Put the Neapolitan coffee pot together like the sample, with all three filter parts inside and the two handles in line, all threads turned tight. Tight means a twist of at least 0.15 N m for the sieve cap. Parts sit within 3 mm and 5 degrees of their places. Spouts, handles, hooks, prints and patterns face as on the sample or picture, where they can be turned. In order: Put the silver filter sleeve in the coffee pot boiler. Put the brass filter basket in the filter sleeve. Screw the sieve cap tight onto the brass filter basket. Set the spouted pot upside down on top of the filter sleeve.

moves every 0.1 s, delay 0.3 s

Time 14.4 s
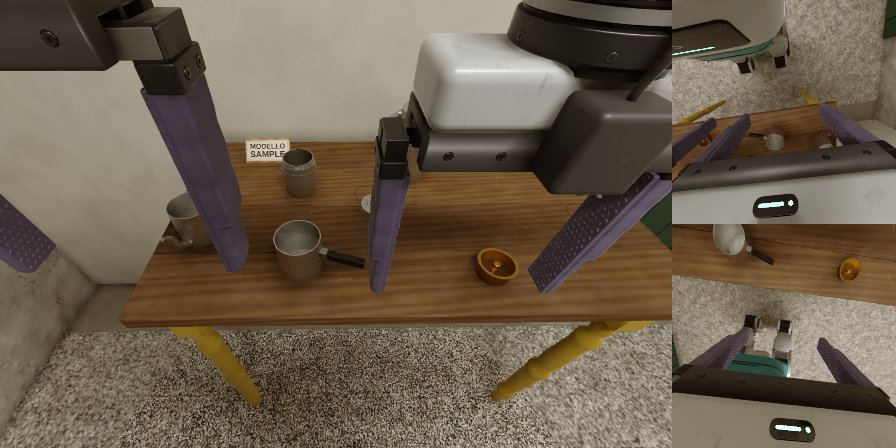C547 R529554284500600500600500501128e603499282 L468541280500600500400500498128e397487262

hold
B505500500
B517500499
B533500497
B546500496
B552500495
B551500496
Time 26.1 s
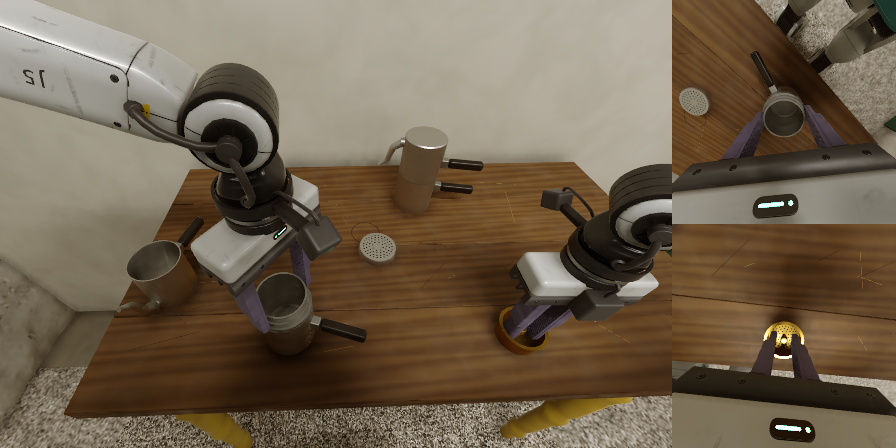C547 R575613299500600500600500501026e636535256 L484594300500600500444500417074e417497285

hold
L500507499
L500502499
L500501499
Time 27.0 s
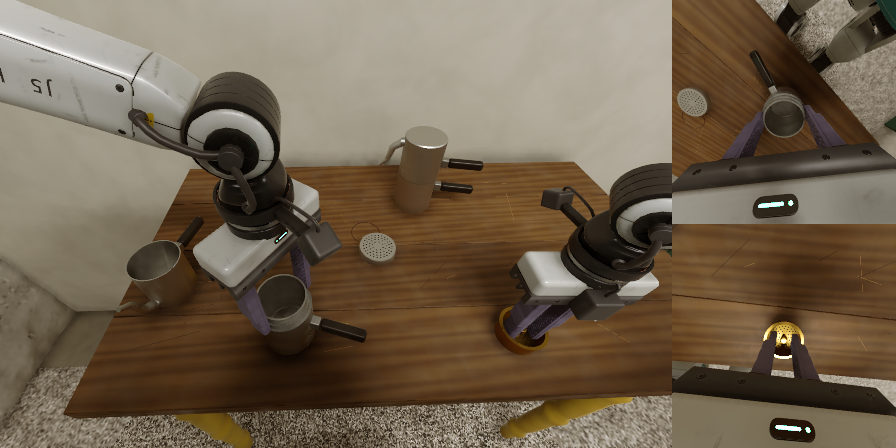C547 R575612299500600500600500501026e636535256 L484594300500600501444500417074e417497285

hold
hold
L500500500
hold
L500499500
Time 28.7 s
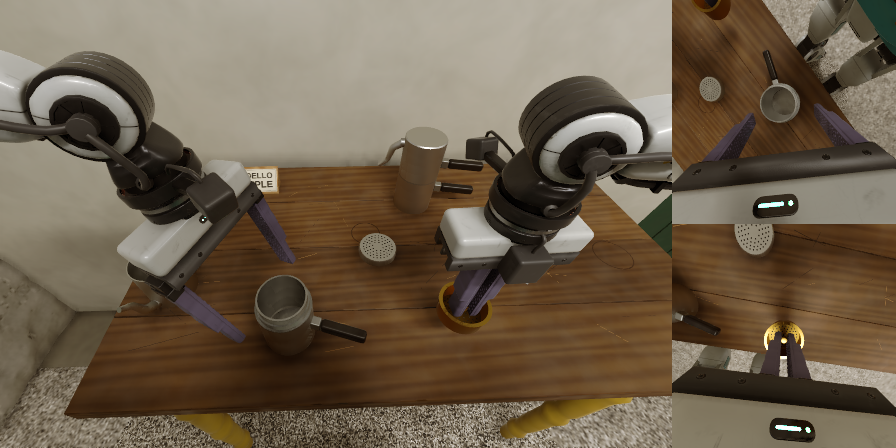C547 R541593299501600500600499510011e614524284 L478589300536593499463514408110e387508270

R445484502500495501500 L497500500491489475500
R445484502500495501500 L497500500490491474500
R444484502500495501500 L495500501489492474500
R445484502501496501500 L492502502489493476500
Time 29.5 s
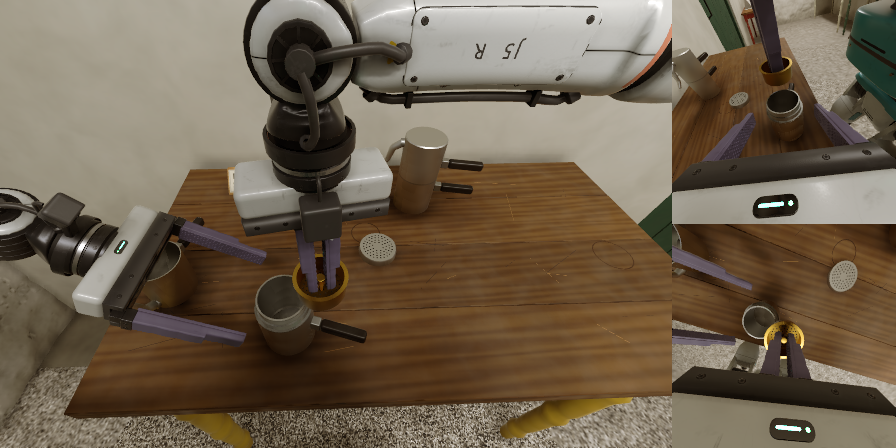C547 R492579300500600500597500523011e568513300 L473591300589545499498501400110e369537245

R493498500 L499509499
R498499501
R500500501
R500500500500499500500
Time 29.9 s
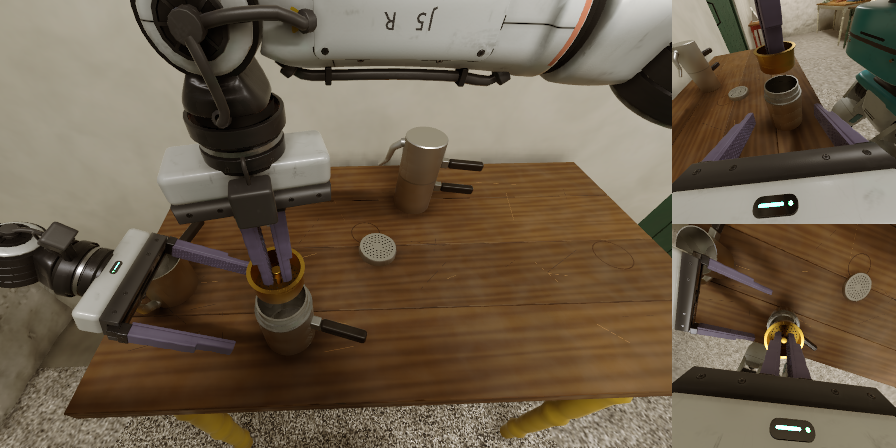C547 R484576300500600500597500525011e559512299 L469597300591542499499500400110e369539245

hold
hold
hold
R501505500 L503501500
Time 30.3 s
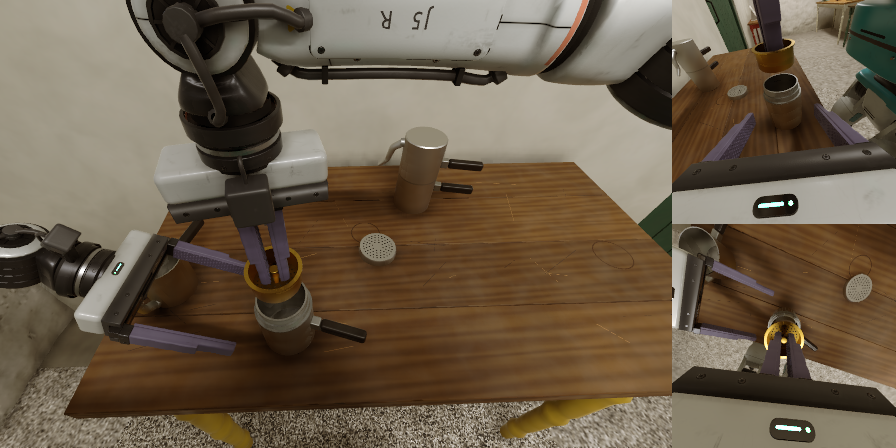C547 R484576300500600500597500526011e559512299 L469598300591542499498500400110e369539245

R501510500 L508503500
R501515499 L515507499
R500517499 L520509498e505501515
R500516500 L521509498e507500518
R500513500 L520509499
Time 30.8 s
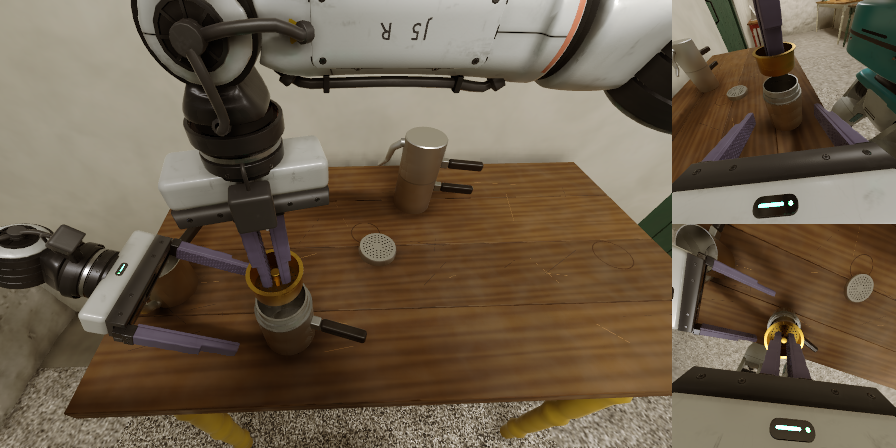C547 R484579300500600500597500526011e559514300 L472599300591542499499500400110e369539247

R500512500 L519509499
R500513500 L518508499
R500513500 L514507500
R500513500 L509505500
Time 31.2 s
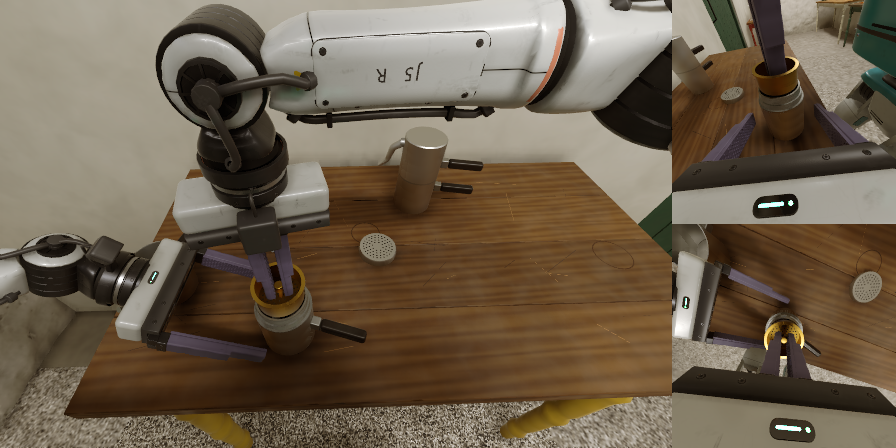C547 R484586300500600500597500526011e559517301 L481603300591542499498500400110e372540255

R500511500 L504502500
R500507499
R500503500
R500502500
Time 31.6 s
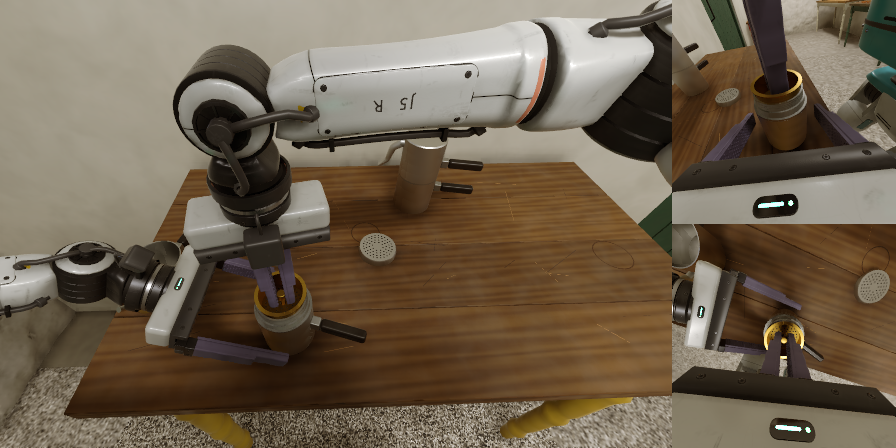C547 R484591300500600500597500526011e559519301 L486605300591542499498500400110e374542258

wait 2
R500502500500501500515
hold
R500502500500500500500
hold
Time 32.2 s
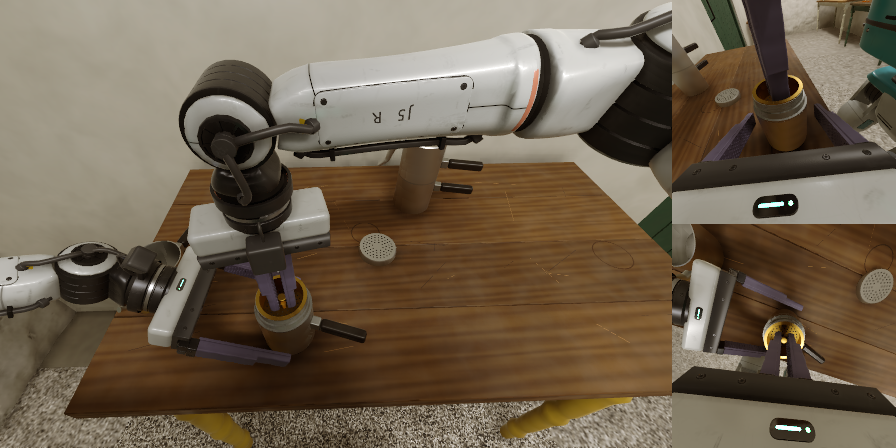C547 R484593300500600500597500526011e559520302 L486605300591542499498500400110e374542258

hold
hold
R500496500
R500490500
R502480503
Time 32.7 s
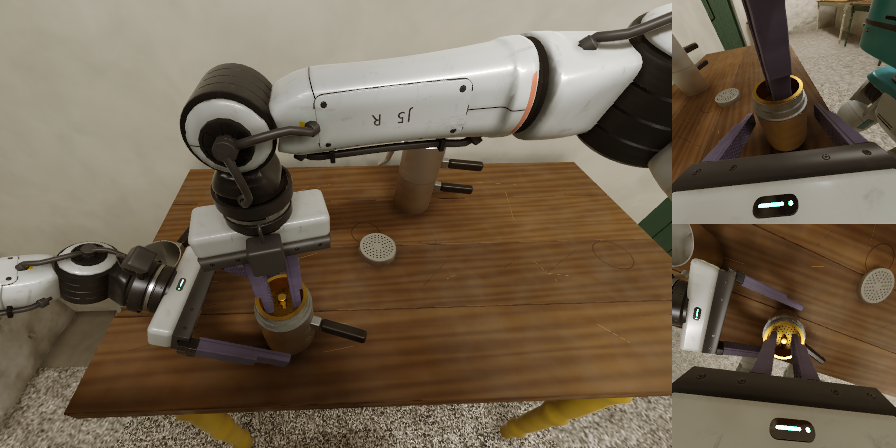C547 R484593300500600500597500526026e559520302 L486605300591542499498500400110e374542258

R506469507
R514465514
R523469523500501500500
R530479532
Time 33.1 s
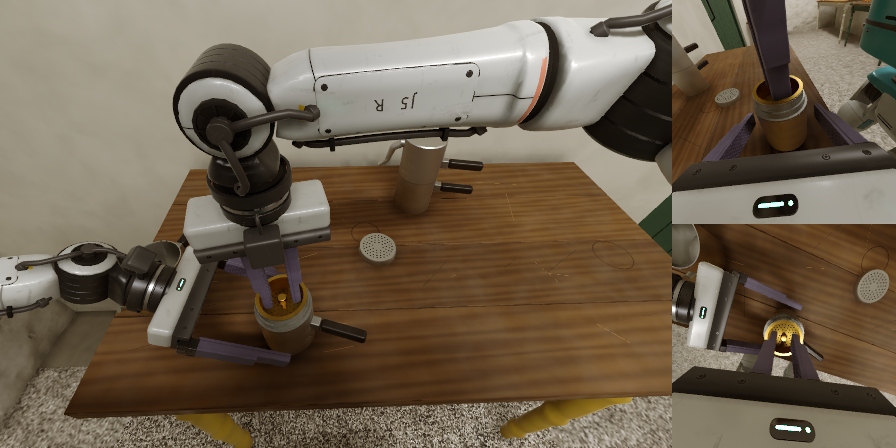C547 R485587301500600500597500525026e561516301 L486605300591542499498500400110e374542258

R534492536500501499500
R536506538500502499500e526504498
R537518539
R537527539500502500500
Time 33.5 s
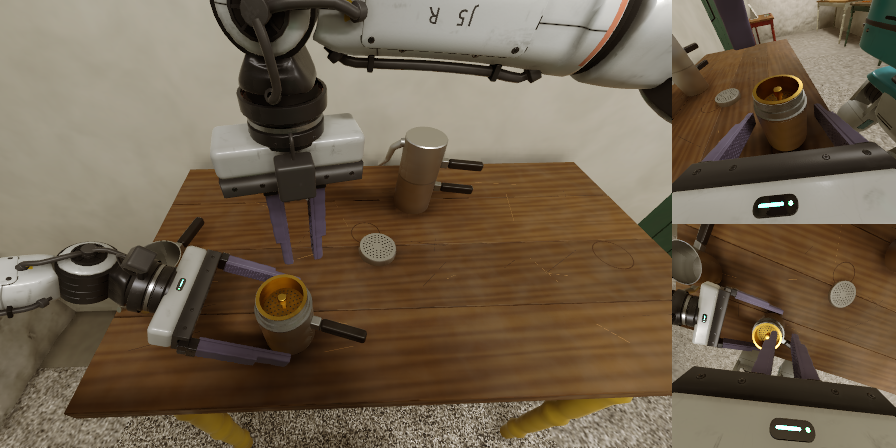C547 R493576310499600500597501524026e568514300 L486605300591542499498500400110e374542258

R536533538
R532535534501501500500
R527534529501501500500
R520528522
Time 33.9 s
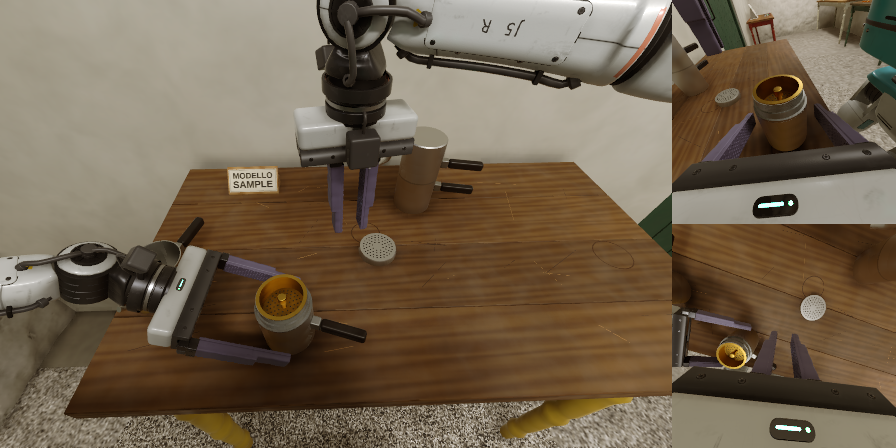C547 R511584329500600499598501522026e581521300 L486605300591542499498500400110e374542258

R512518514501501499500
R506509507
R502504502
R501501501
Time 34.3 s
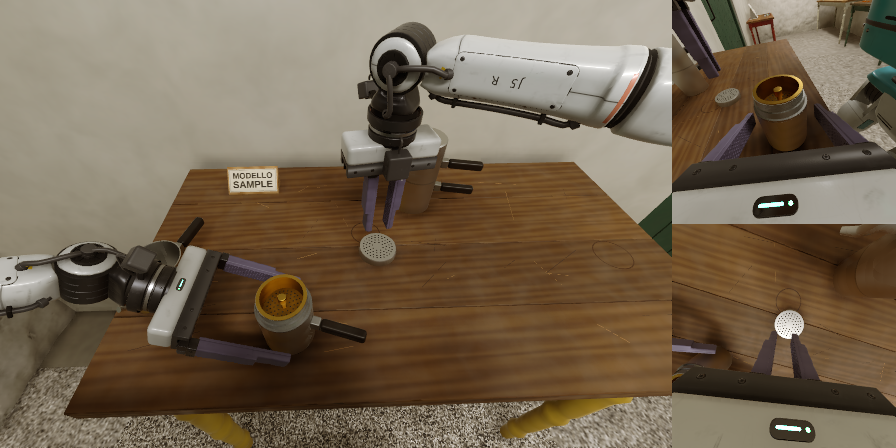C547 R521597341500600500598501521026e585528300 L486605299591542499498500400110e374542258

hold
hold
hold
R500503500500500501540
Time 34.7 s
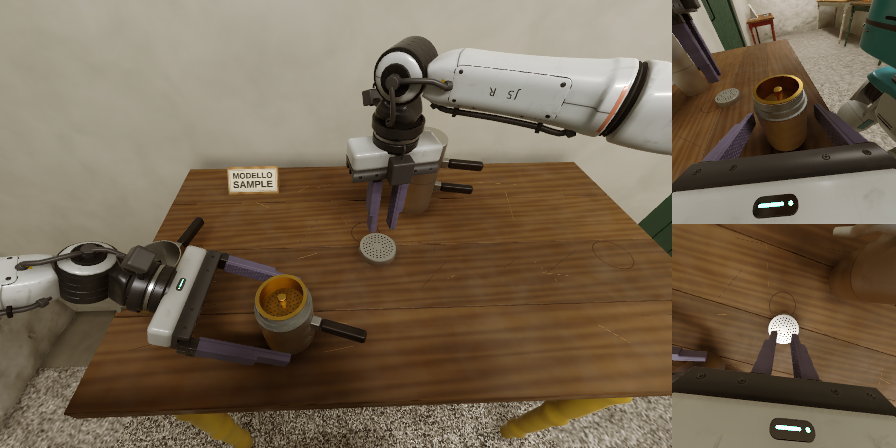C547 R523599342500600500598500520026e585528300 L486605300591542499498500400110e374542258

R500507500500500501540
R500511500500500500540
R500513499500500499540
R500514499500500500540
R500514500500500500532
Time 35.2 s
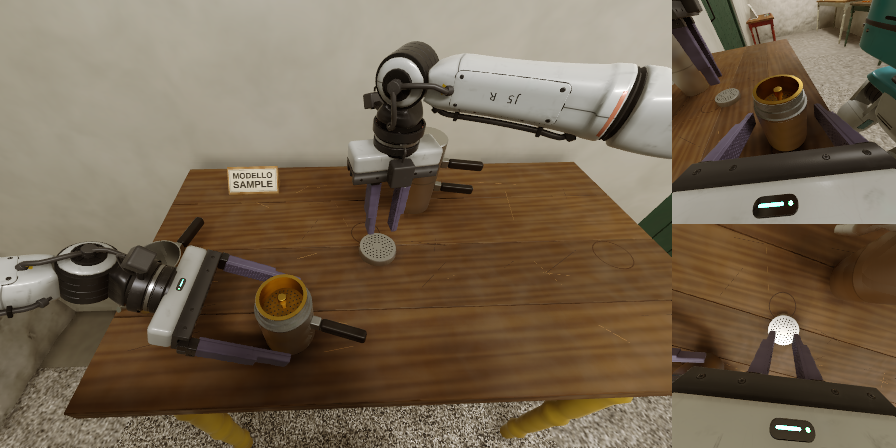C547 R523602342500600500598500520053e585529300 L486605300591542499498500400110e374542258

R500514500
R500515500
R500516500
R500515500
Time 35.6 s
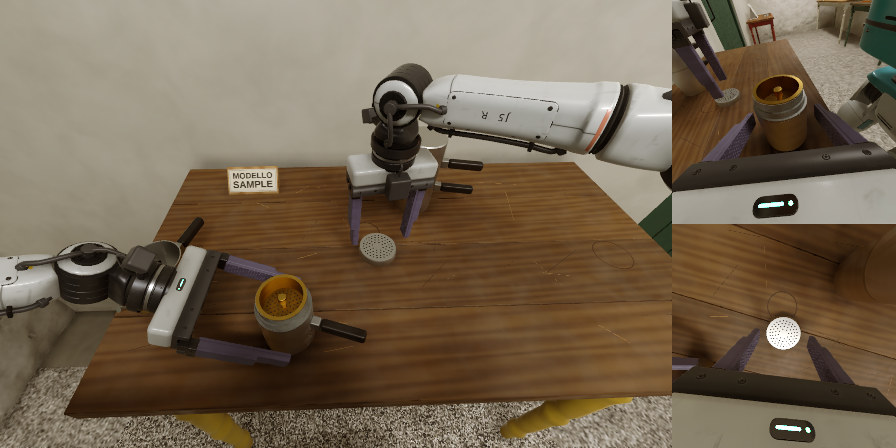C547 R523608342500600500598500520098e585532300 L486605300591542499498500400110e374542258

R500514500
R500511500
R500506500
hold
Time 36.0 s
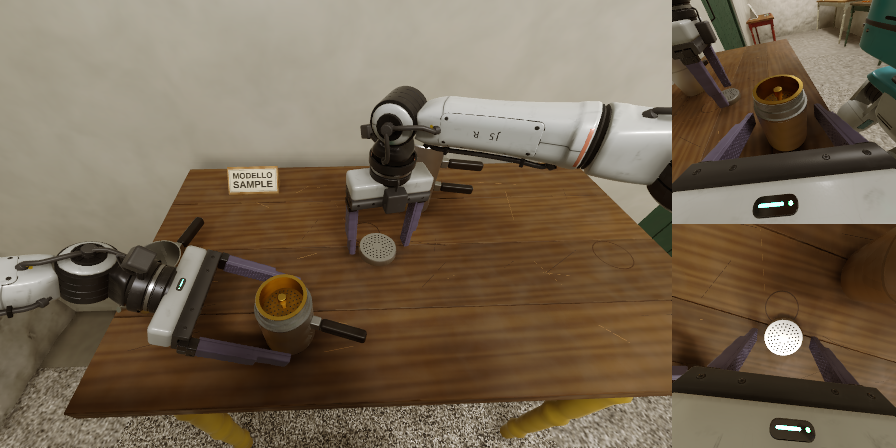C547 R523614342500600500598500520098e585535301 L486605300591542499498500400110e374542258

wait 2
R500500500500500500460 L500500500500500500460
R500500500500500500460 L500500500500500500460
R500500500500500500460 L500500500500500500460
hold
L500500500500500500460
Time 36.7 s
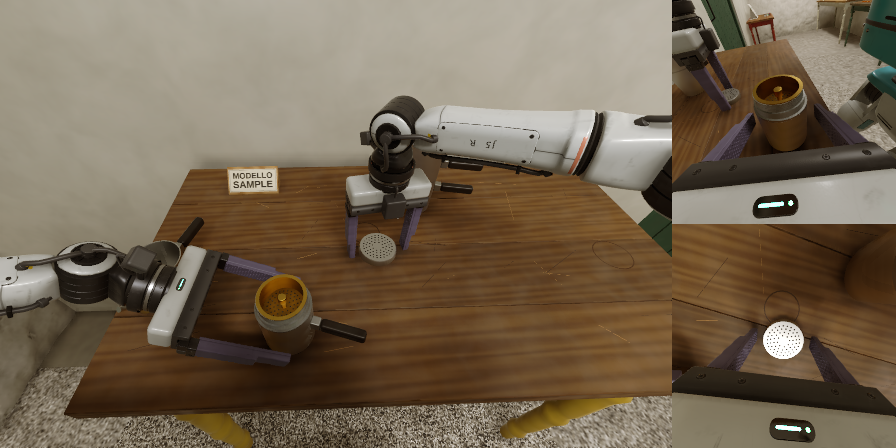C547 R523616342500600500598500520098e585537301 L486605300591542499498500400110e374542258

R500500500500500500460 L501500500500500500460
R500500500500500500490 L501500500500500500490
R500500500500500500490 L500500500500500500490
R499496499500500500490 L500500500500500500490
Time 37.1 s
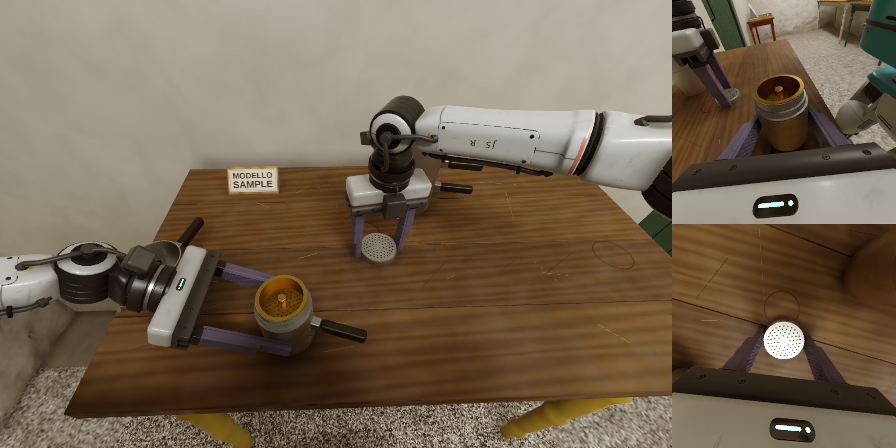C547 R523616342500600500598500520074e585537301 L487605300591542499499500400081e374542258

R498491498
R494483494500497500500
R486475486500493500500
R478469477500486500500
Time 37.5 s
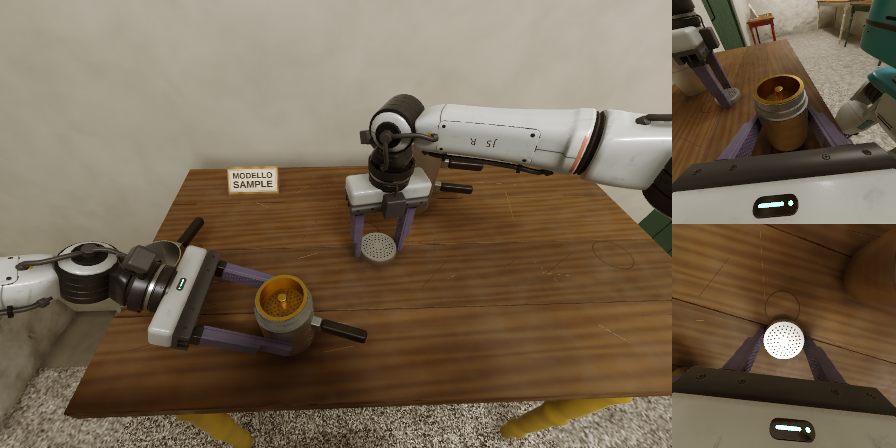C547 R522614341500600500598500520074e585536301 L487605300591542499499500400081e374542258

R471467470499479500500e490480501
R467466466499474500500
R466466465499471500500
R467467465500469500500
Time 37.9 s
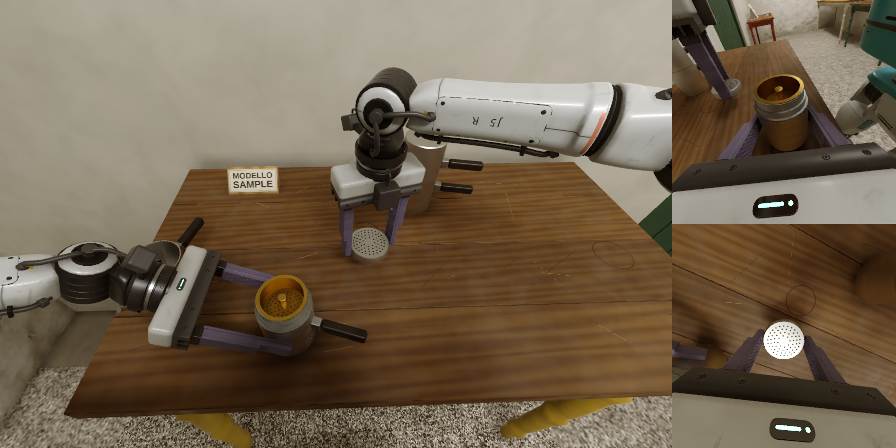C547 R513602332500600501592500540074e582529301 L487605300591542499499500400081e374542258

R467466465500469500500
R466467465499470500500
R466469466499472500500
R470475469500478500500
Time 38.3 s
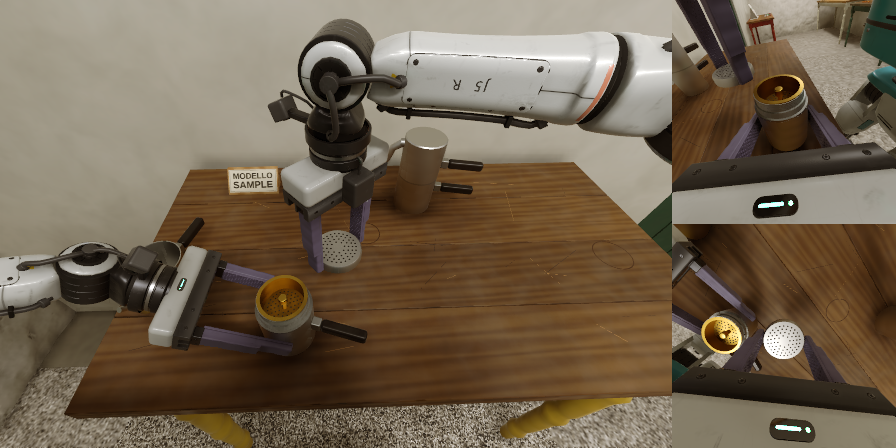C547 R501589318500600501569500573074e576523301 L487605300591542499499500400081e374542258

R475486474500484500500
R483497482499489500500
R491506491499494500500
R496508496500497501500
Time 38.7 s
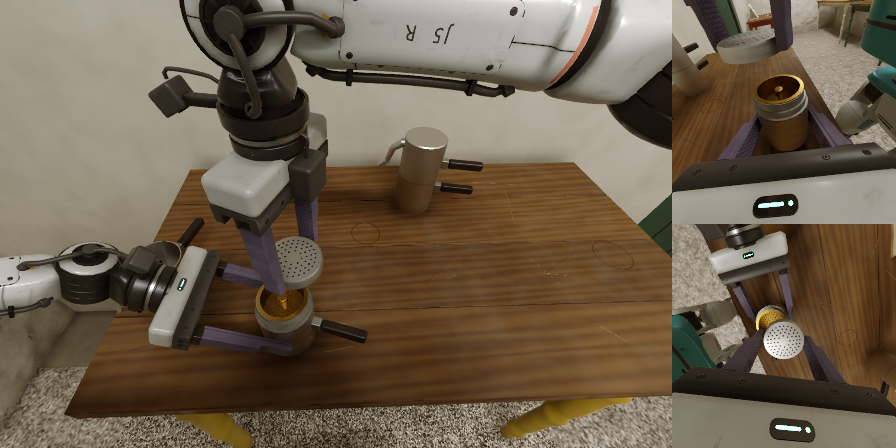C547 R487577304500600501537499593074e563517301 L487605300591542499499500400081e374542258

R499505499
hold
hold
hold
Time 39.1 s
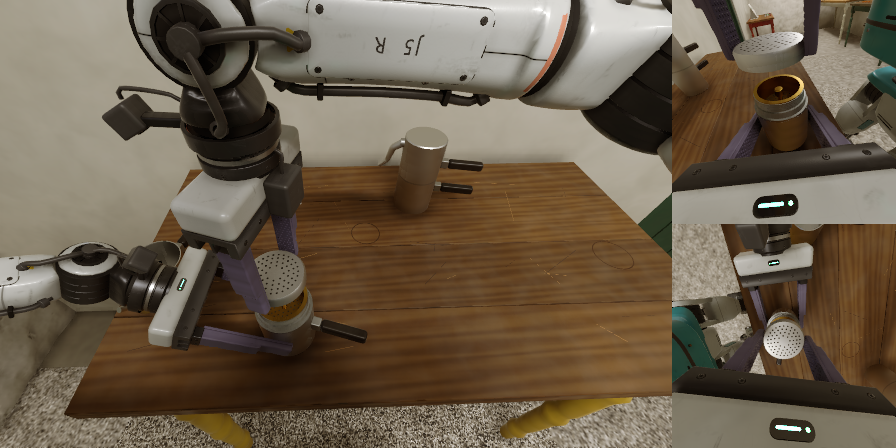C547 R483579300500600500528500596074e559517301 L487605300591542499499500400081e374542258

R500500500
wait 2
R500505500
R500511500
R501517500
R501520499
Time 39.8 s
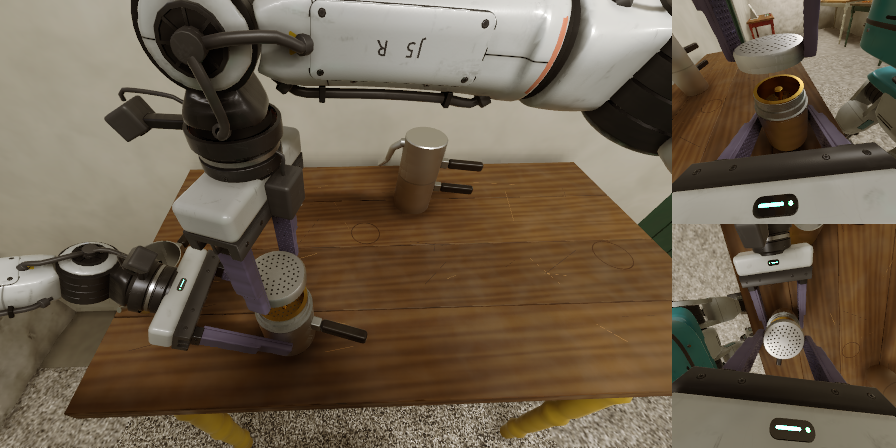C547 R483579300500600500528500596074e559518301 L487605300591542499499500400081e374542258

R500518499
R500514500
R500511500
R500508500
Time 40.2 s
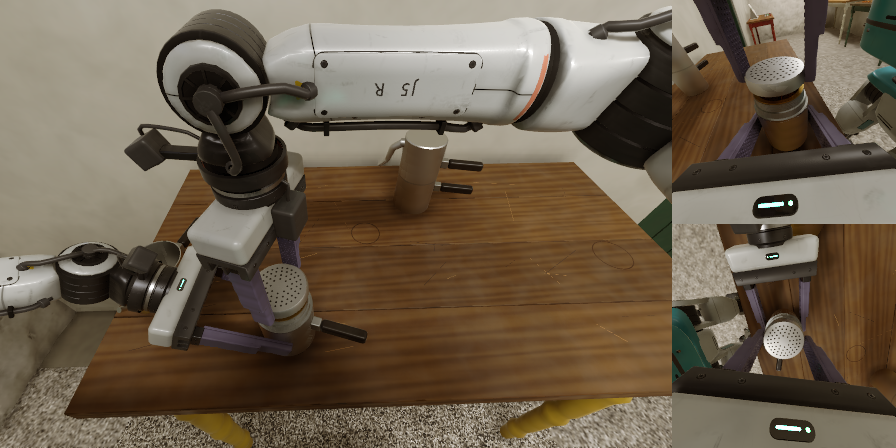C547 R484587300500600500528500596074e559522302 L487605300591542499499500400081e374542258

R500504500
hold
hold
R500503500500511500500e500495499
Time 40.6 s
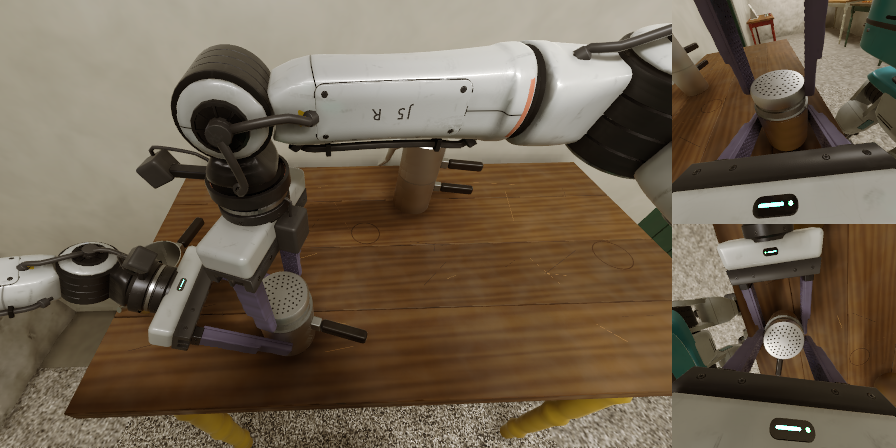C547 R484590300500600500528500596074e559523302 L487605300591542499499500400081e374542258

R500503500500524500500
R501503500500537500500
R501503500500547500500
R501503500499552500500
R501503500499554500500
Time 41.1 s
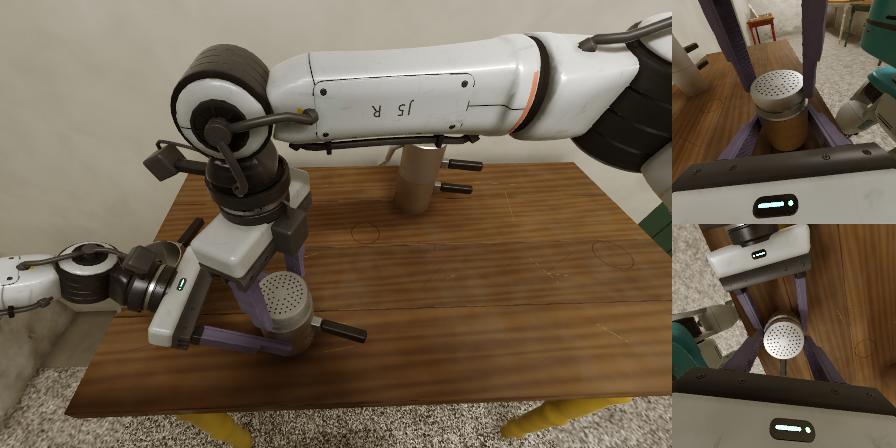C547 R484590300500600500551500586074e559521302 L487605300591542499499500400081e374542258

R501503500500554500500
R500503500500553500500
R500503500499553500500e500492498
R500503499500553501500
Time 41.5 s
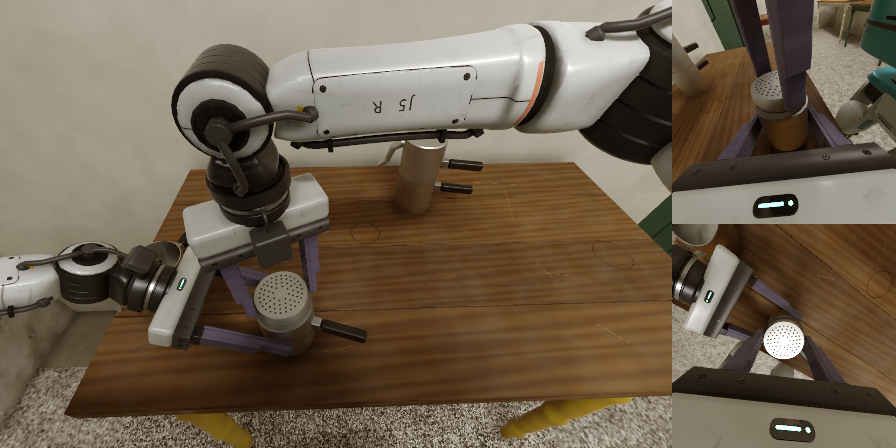C547 R484590300500600500594500535074e559519301 L487605300591542499499500400081e374542258

R500503499500553501500
R500503499499554501500
R500503499500554501500
R500503499500553500500e498488496
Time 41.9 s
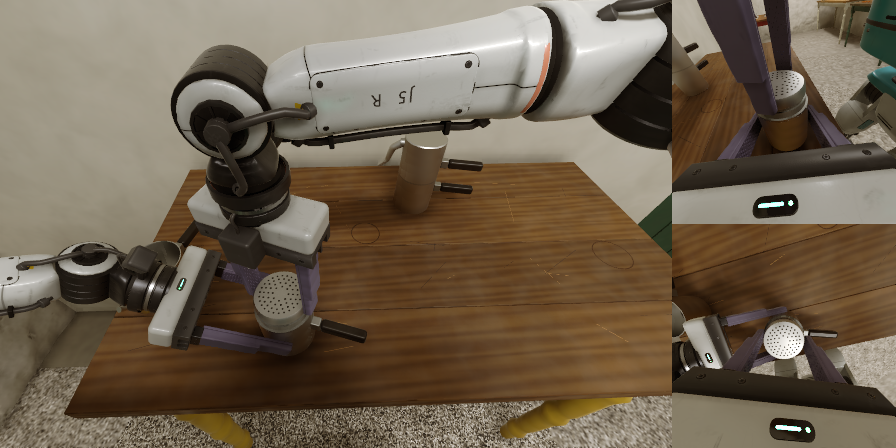C547 R484590300500600501586500449074e559515300 L487605300591542499499500400081e374542258

R499503500500553500500
R499503499500553501500
R499503500500553501500
R499503500500553500500
